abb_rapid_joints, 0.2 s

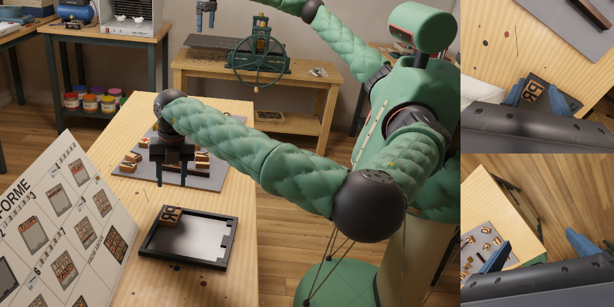R joints 123 52 -110 75 -72 101 -146, 857 -499 301, 0 0 -100, -22 -98 0, 110. L joints 114 68 -110 108 99 -89 -31, 713 449 89, 0 0 -100, -94 -34 0, 49. Torso joints 527. Base. Camera 455 1272 652, 12 -87 -48, -98 -18 8
T_ROB_R: MoveAbsJ [123.2,51.7,-110.0,75.0,-72.5,101.3,-145.7], vmax, fine, tool0;
T_ROB_R: g_MoveTo 110.0;
T_ROB_L: MoveAbsJ [114.3,67.9,-110.3,108.2,98.7,-89.2,-31.5], vmax, fine, tool0;
T_ROB_L: g_MoveTo 48.7;
Set_torso [526.9];
Set_base [0.0,0.0,0.0];

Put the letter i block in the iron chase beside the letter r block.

T_ROB_R: MoveAbsJ [123.2,51.7,-110.0,75.1,-72.4,101.3,-145.6], vmax, fine, tool0;
T_ROB_L: MoveAbsJ [113.9,62.0,-110.4,108.5,100.3,-87.2,-7.8], vmax, fine, tool0;
Set_base [0.0,0.0,0.1];
